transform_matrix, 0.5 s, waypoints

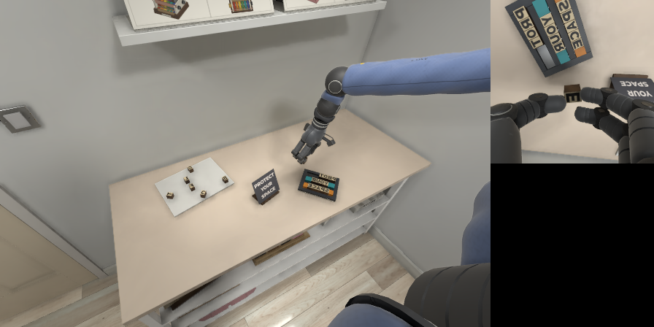R 727 -505 142, 10 12 -99, -37 93 8, 15, tips 0 -20 159, 15 20 160, -15 14 159. Camera 133 -35 808, 67 -23 -70, -32 -95 0
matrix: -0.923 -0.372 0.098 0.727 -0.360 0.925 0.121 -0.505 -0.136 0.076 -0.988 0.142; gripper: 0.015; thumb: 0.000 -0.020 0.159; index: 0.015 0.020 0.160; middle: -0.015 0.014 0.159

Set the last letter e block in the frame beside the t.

matrix: -0.788 -0.613 0.052 0.708 -0.602 0.786 0.141 -0.580 -0.127 0.080 -0.989 0.077; gripper: 0.001; thumb: 0.000 -0.017 0.157; index: 0.015 0.015 0.158; middle: -0.015 0.015 0.159
